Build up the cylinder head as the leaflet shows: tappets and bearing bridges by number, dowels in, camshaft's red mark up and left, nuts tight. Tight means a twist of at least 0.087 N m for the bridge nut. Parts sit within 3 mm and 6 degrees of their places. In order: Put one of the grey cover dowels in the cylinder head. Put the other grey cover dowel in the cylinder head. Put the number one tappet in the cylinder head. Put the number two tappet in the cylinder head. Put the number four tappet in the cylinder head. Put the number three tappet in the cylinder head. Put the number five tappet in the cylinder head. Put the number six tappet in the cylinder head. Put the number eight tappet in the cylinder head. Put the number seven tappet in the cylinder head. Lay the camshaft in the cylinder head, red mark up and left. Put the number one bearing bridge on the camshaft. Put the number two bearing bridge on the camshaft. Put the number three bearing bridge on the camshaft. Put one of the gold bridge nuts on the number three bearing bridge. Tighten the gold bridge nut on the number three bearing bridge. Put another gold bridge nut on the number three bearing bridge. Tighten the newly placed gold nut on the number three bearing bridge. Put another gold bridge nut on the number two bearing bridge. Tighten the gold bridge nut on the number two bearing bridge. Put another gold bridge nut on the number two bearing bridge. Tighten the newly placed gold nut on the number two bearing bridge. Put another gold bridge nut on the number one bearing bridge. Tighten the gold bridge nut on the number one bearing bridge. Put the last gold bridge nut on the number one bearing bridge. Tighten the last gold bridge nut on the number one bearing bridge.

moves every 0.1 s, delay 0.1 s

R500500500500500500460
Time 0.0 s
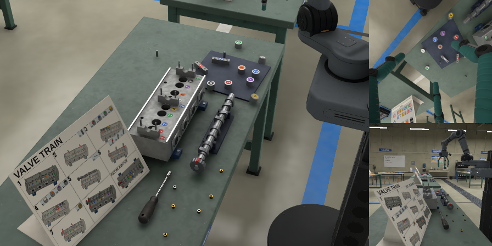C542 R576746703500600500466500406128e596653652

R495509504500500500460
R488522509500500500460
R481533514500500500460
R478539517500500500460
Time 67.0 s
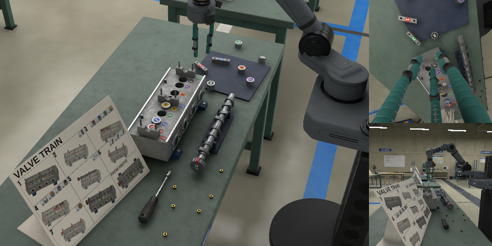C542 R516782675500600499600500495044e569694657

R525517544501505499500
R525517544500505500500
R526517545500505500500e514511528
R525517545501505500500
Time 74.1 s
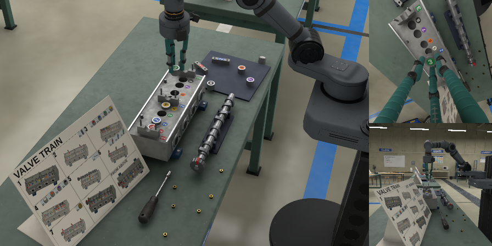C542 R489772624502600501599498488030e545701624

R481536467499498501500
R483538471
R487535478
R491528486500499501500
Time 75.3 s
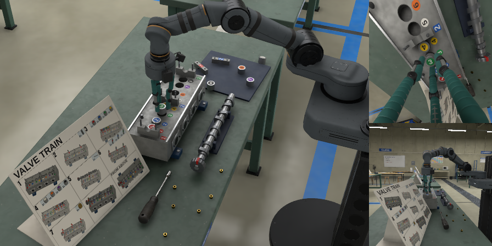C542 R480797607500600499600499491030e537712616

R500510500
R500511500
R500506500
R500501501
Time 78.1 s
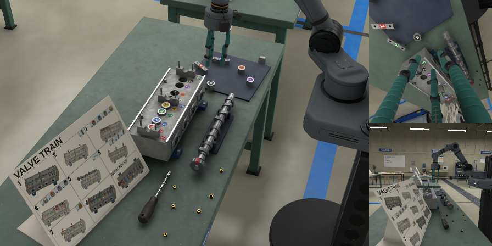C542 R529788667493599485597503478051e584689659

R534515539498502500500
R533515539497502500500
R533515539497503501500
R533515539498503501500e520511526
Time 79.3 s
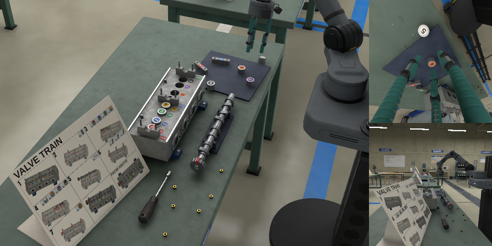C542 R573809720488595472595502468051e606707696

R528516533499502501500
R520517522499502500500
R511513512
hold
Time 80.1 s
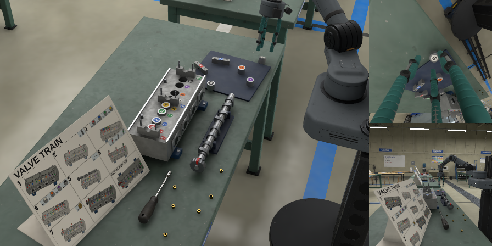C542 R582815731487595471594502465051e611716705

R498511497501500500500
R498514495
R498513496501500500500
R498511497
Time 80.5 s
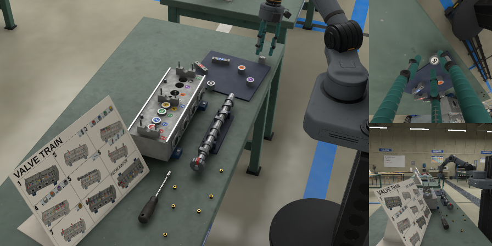C542 R581820729487595472594502465051e610717705

R499509497
R499506498
hold
hold
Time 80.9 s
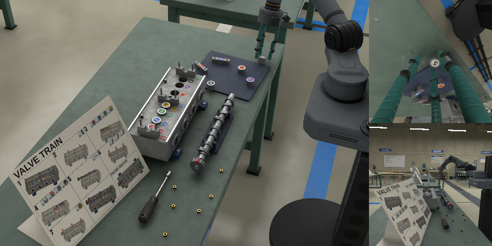C542 R581823728487595472594503465051e610718705

R500500500500500500479
hold
R500501500
hold
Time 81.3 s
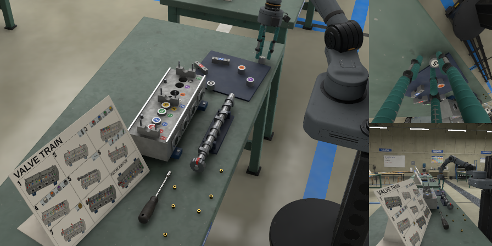C542 R581824728487595472594503465038e610719705

hold
hold
R500500500501500500493
hold
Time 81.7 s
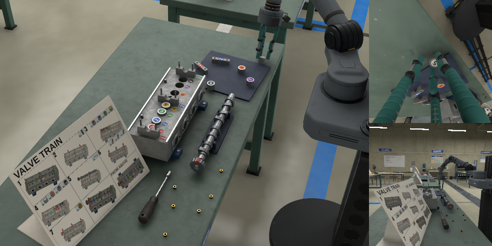C542 R581824728487595472594503465037e610719705

hold
R500501500
hold
hold
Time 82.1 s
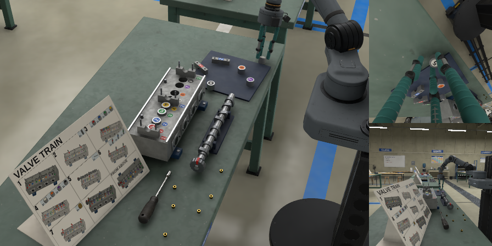C542 R581824728487595473594503465037e610718705

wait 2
R495487497500501500500
R489474491501502499500
R479472480502503498500
R470478470501504497500
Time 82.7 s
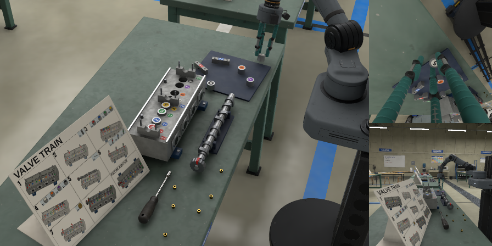C542 R579818727487596474593503464037e609713702

R466481466501505497500
R466481466501505497500e484482473
R468480467501505498500e485483474
R468480467501505498500e483483474
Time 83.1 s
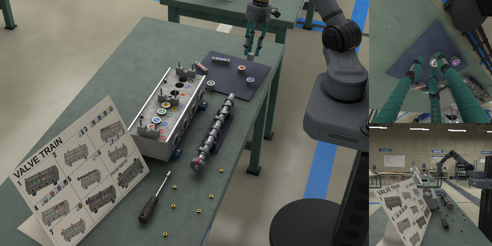C542 R563808710490597478590500456037e600701687

R466481466502505498500
R466482466502504497500
R467481466501504497500
R467481466501505498500
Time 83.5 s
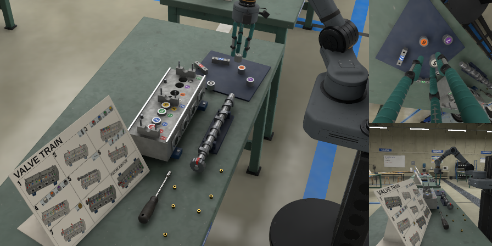C542 R549799695492598483586498450037e592694675

R467481467502505498500
R467481467502505498500
R467481466502505498500
R467482466502505498500
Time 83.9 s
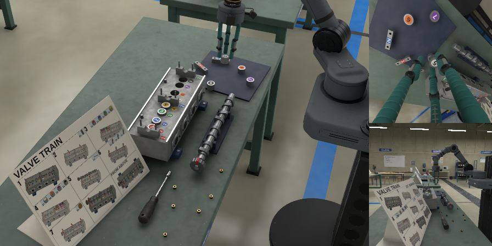C542 R536792682493599486582497443037e586691666

R466483466502505498500
R466484466502505498500
R465486466502505498500
R465489465502505499500
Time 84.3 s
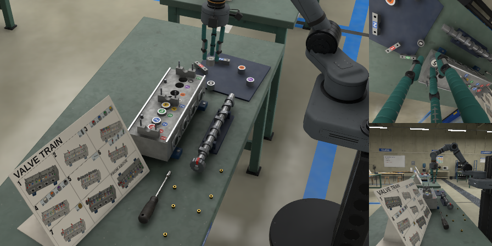C542 R520783664496599491577497436037e574690653

R465493464503505499500
R465496464503505498500
R464503464503505498500
R465511465503505499500
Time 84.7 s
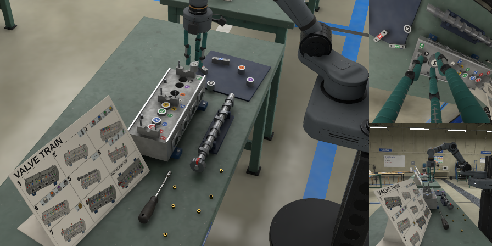C542 R505780648499600495571497430037e560694642

R467518467503505500500
R470523470502504500500
R477525477502503500500e476522485
R484523485501502500500
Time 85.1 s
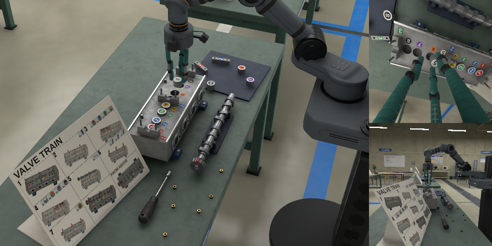C542 R491789634501600499566499425037e547703632

R492513493500501501500
hold
R501500501
hold
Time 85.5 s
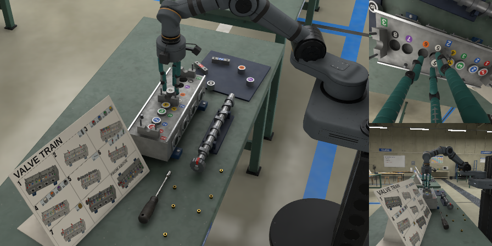C542 R488794631501600500565500424037e545706631

R500501500
R500506499
R500511499
R500511500
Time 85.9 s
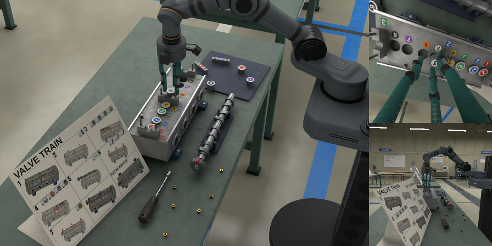C542 R488796631501600500565500424037e544707631

R500509501
R500510500
R500510500
R500507500
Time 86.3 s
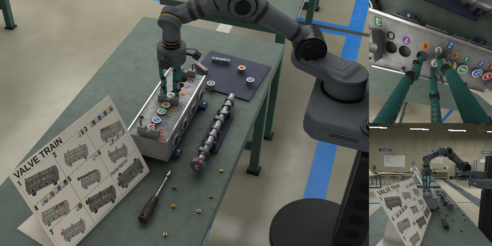C542 R488801631501600500565499424037e543709632

hold
hold
R500502500500500500510
R500502500500500500507
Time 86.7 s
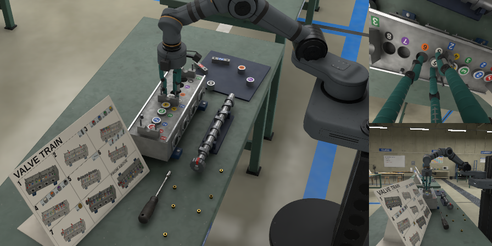C542 R488801631500600500565500424037e544708632

hold
R500500500
R501489501
R502473502
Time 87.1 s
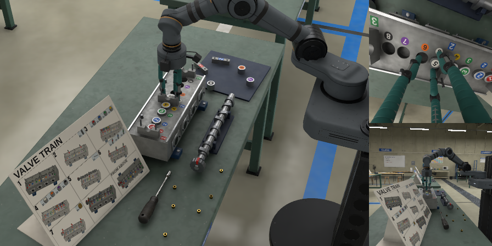C542 R488802631500600500565500424047e544709632

R508463509
R519462519
R529469529
R534478534
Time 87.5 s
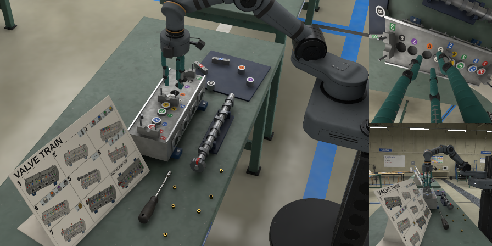C542 R494786637500600500565500424044e553698636

R536487536
R537494537
R538499538
R538504538
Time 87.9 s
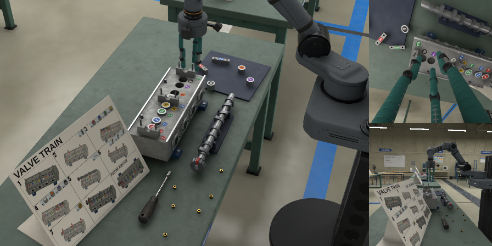C542 R509781653500600500565500424044e568691646

R538509537
R537513536
R535516535
R534519535
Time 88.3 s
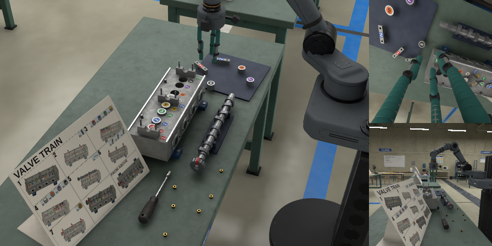C542 R525785670500600500565500424044e578689655

R534522534e518504521
R533524533e517507522
R533525533
R533526533
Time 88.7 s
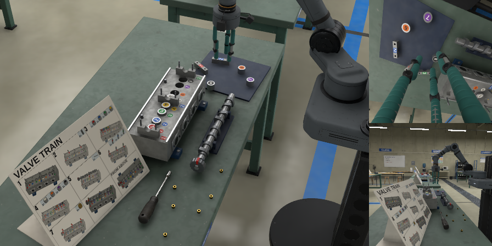C542 R540796685500600499565499424044e585691664

R532527532
R531527532
R527524527
R519522519
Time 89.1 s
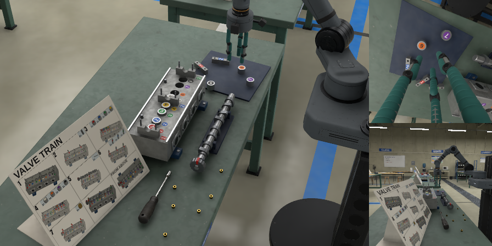C542 R552806698500600499565499424044e589694672

R510516510
R503507504
hold
hold
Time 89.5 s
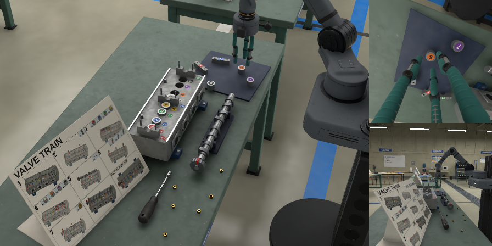C542 R558813703500600499565499424044e590698678

R500500499
R500506499500499500500
R500516499
R500520499
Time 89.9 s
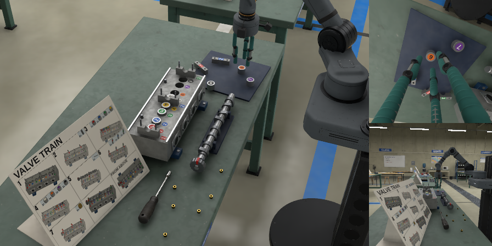C542 R558815703500600499566499425044e589700678

R500517500
R500510500
R500504500
hold
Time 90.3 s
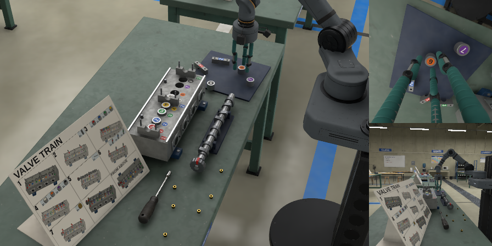C542 R558821703500600499566499425044e587702680

hold
R500500500500500500480
hold
hold
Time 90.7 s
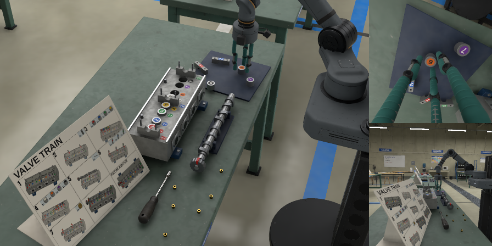C542 R558822703500600499566499425040e587702680

hold
hold
hold
R500500500500500500492
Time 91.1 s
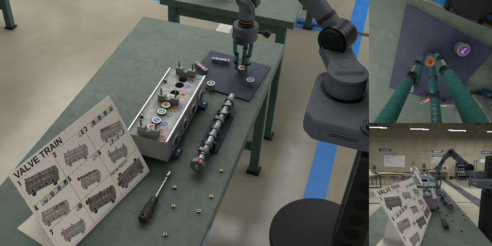C542 R558822703500600499566499425030e587702680

hold
hold
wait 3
R497483498
R493466494
